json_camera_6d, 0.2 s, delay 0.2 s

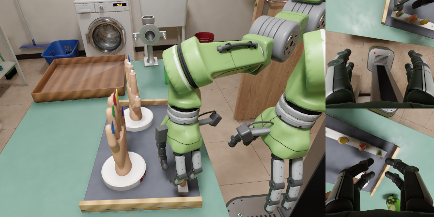R 31 138 521, -5 83 56, 42 52 -74, 25, tips 19 -21 146, 18 20 147, -18 20 146, -18 -20 147. L 191 123 464, -11 75 66, -22 -66 71, 126, tips 18 74 147, 18 -74 147, -18 -74 147, -18 74 147. Base. Camera 1366, -3 -81 -59
{"right": {"position": [0.031, 0.138, 0.521], "rotation": [0.906, -0.201, 0.372, 0.420, 0.524, -0.741], "gripper": 0.025, "thumb": [0.019, -0.021, 0.146], "index": [0.018, 0.020, 0.147], "middle": [-0.018, 0.020, 0.146], "ring": [-0.018, -0.020, 0.147]}, "left": {"position": [0.191, 0.123, 0.464], "rotation": [-0.968, 0.065, -0.243, -0.224, -0.662, 0.715], "gripper": 0.126, "thumb": [0.018, 0.074, 0.147], "index": [0.018, -0.074, 0.147], "middle": [-0.018, -0.074, 0.147], "ring": [-0.018, 0.074, 0.147]}, "base": [0.000, 0.000, 0.000]}

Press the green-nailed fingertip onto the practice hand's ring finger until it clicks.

{"right": {"position": [0.031, 0.144, 0.526], "rotation": [0.903, -0.207, 0.378, 0.428, 0.522, -0.738], "gripper": 0.025, "thumb": [0.019, -0.021, 0.146], "index": [0.018, 0.020, 0.146], "middle": [-0.018, 0.020, 0.146], "ring": [-0.018, -0.020, 0.147]}, "left": {"position": [0.191, 0.124, 0.464], "rotation": [-0.968, 0.065, -0.243, -0.224, -0.662, 0.715], "gripper": 0.126, "thumb": [0.018, 0.074, 0.147], "index": [0.018, -0.074, 0.147], "middle": [-0.018, -0.074, 0.147], "ring": [-0.018, 0.074, 0.147]}, "base": [0.000, 0.000, 0.000]}
